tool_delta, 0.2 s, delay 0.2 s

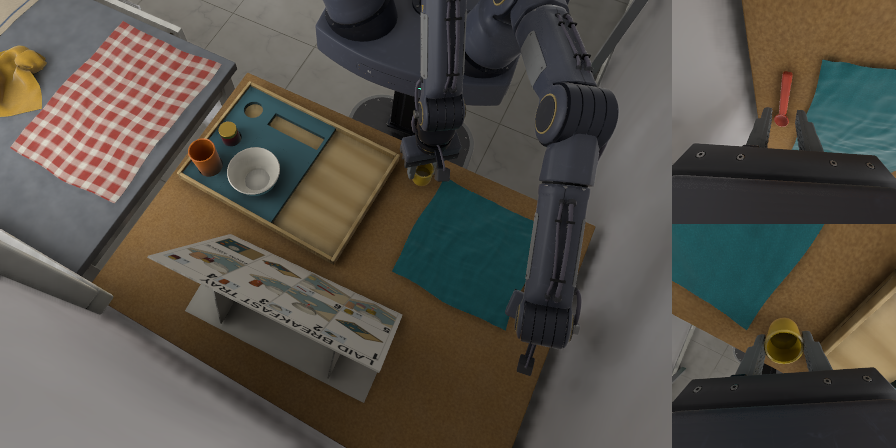R 164 954 503, -1 100 0, -98 -1 -20, 44. L 368 952 193, 33 90 28, -86 17 48, 30. Base. Camera 1792, -3 93 37, 100 3 0

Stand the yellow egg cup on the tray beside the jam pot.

R457557467500499503492 L500500500500500500500
